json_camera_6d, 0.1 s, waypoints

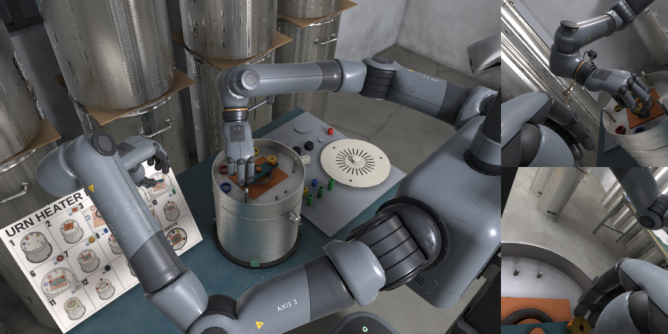R -15 18 1013, -1 71 70, 8 70 -71, 18, tips 16 28 124, 25 64 124, 6 62 123, -13 40 64. L -197 15 861, 18 46 87, -49 81 -33, 20, tips 17 -29 123, 25 -65 125, 6 -65 124, -14 -66 121. Base. Camera 991, 0 -71 -70
{"right": {"position": [-0.015, 0.018, 1.013], "rotation": [0.997, -0.053, 0.061, 0.081, 0.697, -0.712], "gripper": 0.018, "thumb": [0.016, 0.028, 0.124], "index": [0.025, 0.064, 0.124], "middle": [0.006, 0.062, 0.123], "ring": [-0.013, 0.040, 0.064]}, "left": {"position": [-0.197, 0.015, 0.861], "rotation": [0.854, 0.369, -0.367, -0.490, 0.808, -0.327], "gripper": 0.020, "thumb": [0.017, -0.029, 0.123], "index": [0.025, -0.065, 0.125], "middle": [0.006, -0.065, 0.124], "ring": [-0.014, -0.066, 0.121]}, "base": [0.000, 0.000, 0.000]}

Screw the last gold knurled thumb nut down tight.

{"right": {"position": [-0.015, 0.020, 1.011], "rotation": [0.960, 0.197, -0.198, -0.279, 0.680, -0.678], "gripper": 0.003, "thumb": [0.017, 0.039, 0.121], "index": [0.025, 0.060, 0.123], "middle": [0.006, 0.061, 0.122], "ring": [-0.013, 0.040, 0.061]}, "left": {"position": [-0.196, 0.016, 0.860], "rotation": [0.857, 0.366, -0.363, -0.485, 0.809, -0.330], "gripper": 0.020, "thumb": [0.017, -0.028, 0.124], "index": [0.025, -0.065, 0.125], "middle": [0.006, -0.065, 0.124], "ring": [-0.015, -0.065, 0.121]}, "base": [0.000, 0.000, 0.001]}
